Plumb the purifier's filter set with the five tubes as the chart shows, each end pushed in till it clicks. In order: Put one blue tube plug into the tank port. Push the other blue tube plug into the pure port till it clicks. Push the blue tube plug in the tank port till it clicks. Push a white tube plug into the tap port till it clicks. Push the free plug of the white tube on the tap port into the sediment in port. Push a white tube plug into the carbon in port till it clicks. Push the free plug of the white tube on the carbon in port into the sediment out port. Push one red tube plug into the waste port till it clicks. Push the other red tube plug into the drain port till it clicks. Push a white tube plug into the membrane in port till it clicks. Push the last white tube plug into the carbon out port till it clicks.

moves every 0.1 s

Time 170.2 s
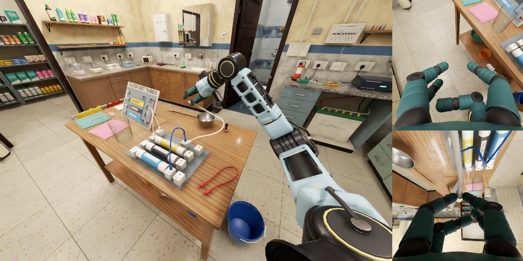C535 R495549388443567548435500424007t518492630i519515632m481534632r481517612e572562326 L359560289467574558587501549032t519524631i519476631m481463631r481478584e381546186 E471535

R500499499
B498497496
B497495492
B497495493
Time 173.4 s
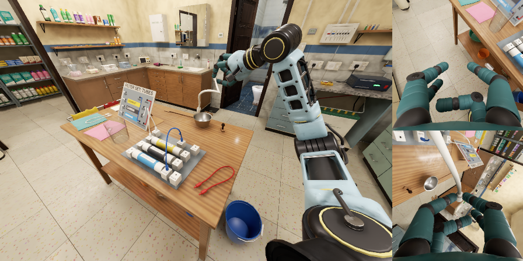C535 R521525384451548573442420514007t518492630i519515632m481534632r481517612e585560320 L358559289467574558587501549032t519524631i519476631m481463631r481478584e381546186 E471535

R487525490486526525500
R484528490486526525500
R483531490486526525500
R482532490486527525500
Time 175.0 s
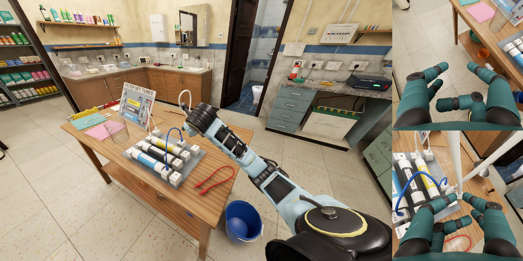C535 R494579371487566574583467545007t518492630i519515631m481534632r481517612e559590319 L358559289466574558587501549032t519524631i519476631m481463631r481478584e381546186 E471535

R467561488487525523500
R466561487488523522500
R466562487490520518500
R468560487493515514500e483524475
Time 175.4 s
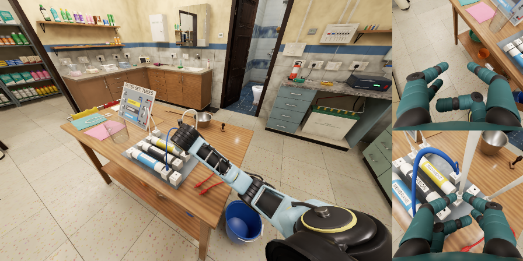C535 R483599366488573567597493524007t518492630i519515631m481534632r481517612e549601310 L359559289466574558587501549032t519524631i519476631m481463631r481478584e381546186 E471535

R472552489495510509500e489517480
R478541491e494512485
R486526494e497507491
hold
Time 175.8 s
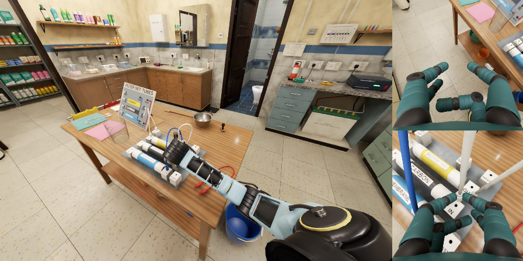C535 R476612364489575566598500517007t518492630i519515631m481534632r481517612e546606305 L359559289466574558587501549032t519524631i519476631m481463631r481478584e381546186 E471535

hold
hold
hold
hold
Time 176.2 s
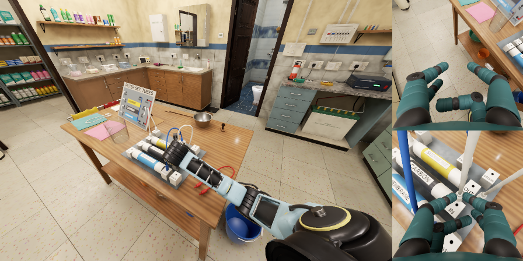C535 R476613364488575566598500518007t518492630i519515631m481534632r481517612e546606304 L359559289466574558587501549032t519524631i519476631m481463631r481478584e381546186 E471535

hold
R498500500
R498500501
hold
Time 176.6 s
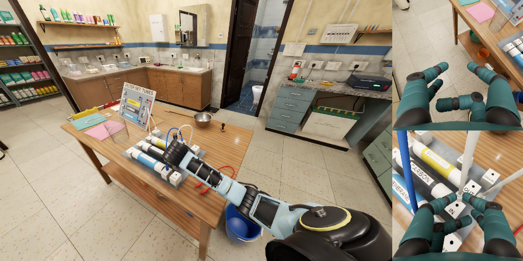C535 R476613364488575566598500518007t518492630i519515631m481534632r481517612e546606304 L359559289466574558587501549032t519524631i519476631m481463631r481478584e381546186 E471535

hold
hold
hold
hold
R499501499501500500500
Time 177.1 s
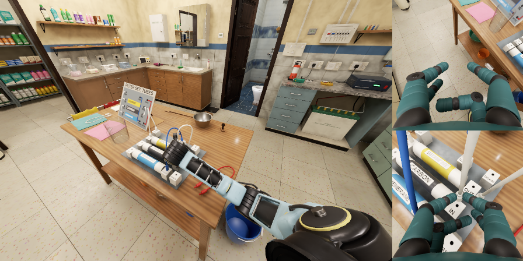C535 R476613364488575566598500518007t518492630i519515631m481534632r481517612e546606305 L359559289466574558587501549032t519524631i519476631m481463631r481478584e381546186 E471535

R499503498
R499505497
R498506496501500501500
R498507496
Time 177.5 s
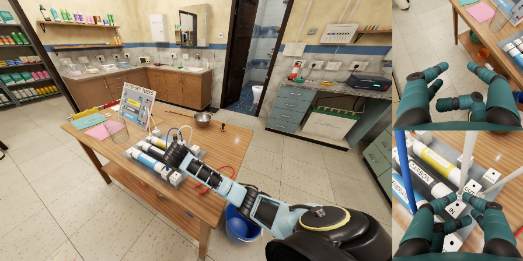C535 R476614363488574566598500518007t518492630i519515631m481534632r481517612e547607304 L359559289466574558587501549032t519524631i519476631m481463631r481478584e381546186 E471535

R498507496501500500500
R498507496501500500500
R498507497
R498507497501500500500
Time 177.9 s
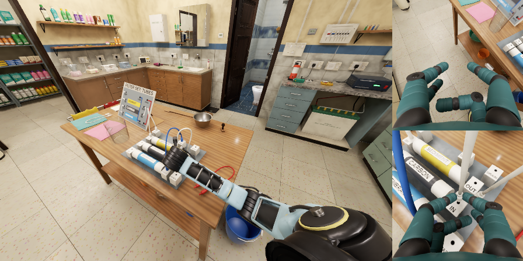C535 R475616362488573567598500518007t518492630i519515631m481534632r481517612e547608302 L359559289466574558587501549032t519524631i519476631m481463631r481478584e381546186 E471535

R498507497
R499508498
R499508499
R499508500
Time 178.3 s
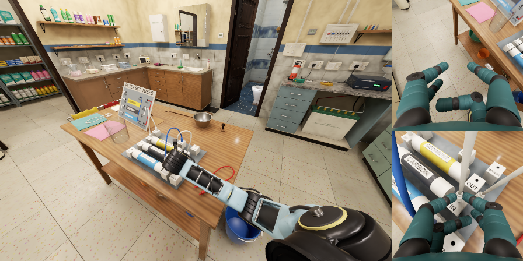C535 R475619362488573567598500518007t518492630i519515631m481534632r481517612e548609301 L359559289466574558587501549032t519524631i519476631m481463631r481478584e381546186 E471535

R499507500
R499508500
R499509501
R499510501
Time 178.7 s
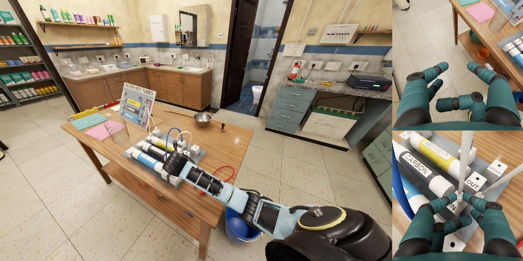C535 R475621362488572568598500518007t518492630i519515631m481534632r481517612e548609301 L359559289466574558587501549032t519524631i519476631m481463631r481478584e381546186 E471535

R499510501
R499511501
R499512501
R499513502
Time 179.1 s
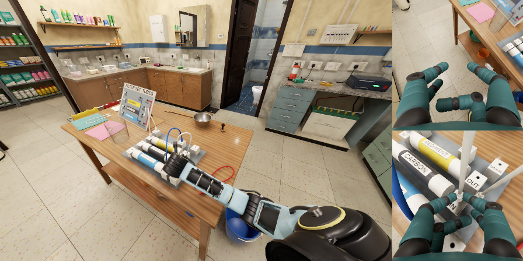C535 R475622362488572568598500518007t519492630i519515631m481534632r481517612e549610301 L359559289466574558587501549032t519524631i519476631m481463631r481478584e381546187 E471535

R499512502
R499513502
R499515502
R499502502500500500500
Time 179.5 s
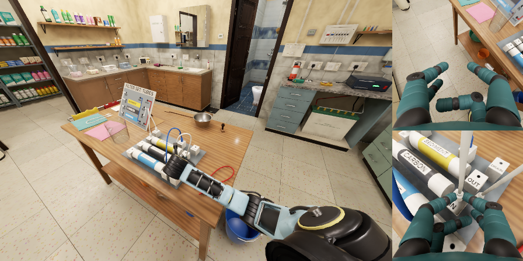C535 R475623363487571569598500518007t519492630i519515631m481534632r481517612e549610301 L359559289466574558587501549032t519524631i519476631m481463631r481478584e381547187 E471535

R499501502498500500500
hold
hold
hold
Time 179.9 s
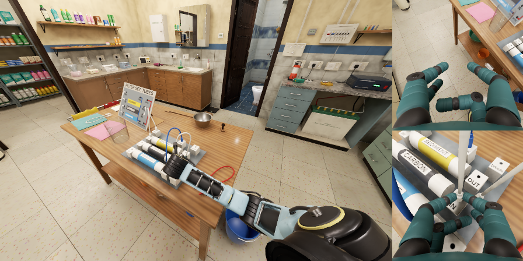C535 R475622362487572569598501518007t519492630i519515631m481534632r481517612e549610300 L359559289466574558587501549032t519524631i519476631m481463631r481478584e381546186 E471535

hold
R499505502
R499507502
R499507501499500499500
R499506502
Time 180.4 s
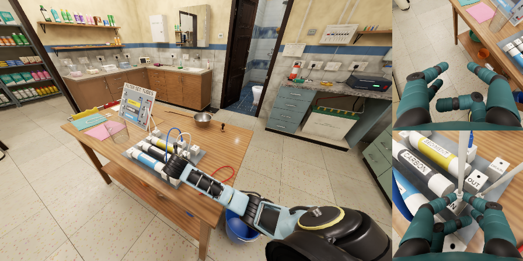C535 R475623362487571569598501518007t519492630i519515631m481534632r481517612e549610300 L359559289466574558587501549032t519524631i519476631m481463631r481478584e381546187 E471535

R499502502
R499498502
R499498502
R499498502
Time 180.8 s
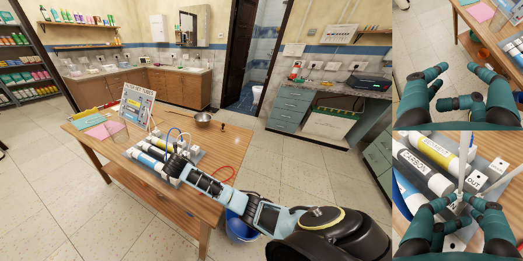C535 R475622362488572568598500518007t519492630i519515631m481534632r481517612e548610300 L359559289466574558587501549032t519524631i519476631m481463631r481478584e381546186 E471535

hold
hold
Rt500494499i500494496m500503499r500502495
Rt500489498i500508499
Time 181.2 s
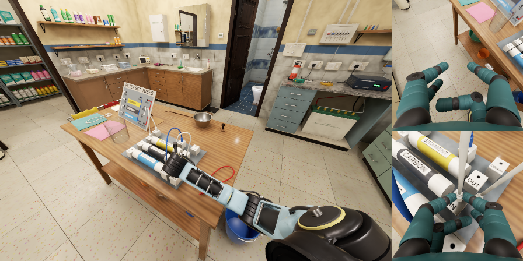C535 R475622362488573568598500518008t518491630i519515631m481535631r481518611e548610300 L359559289466574558587501549032t519524631i519476631m481463631r481478584e381546186 E471535

Rt500491496i500507498m500502500r500502495
Rt500488498i500508499r500501495
Rt500491502i500507501r500501495
Rt500494503i500504501r500501495
